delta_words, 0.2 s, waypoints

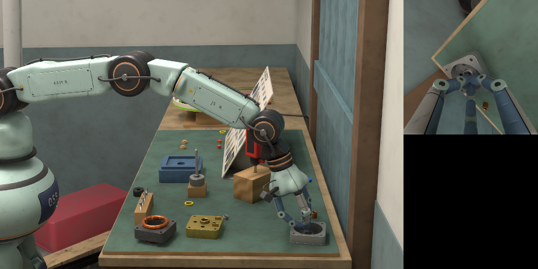R 229 648 1361, 34 93 -10, -29 21 93, 3, tips 0 -10 147, 7 3 146, -9 5 146. Base. Camera 693, -1 29 96, 100 2 0

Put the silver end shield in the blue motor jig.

R left 1 down 2 open 2t500500499i502501501m500500500 B500500500
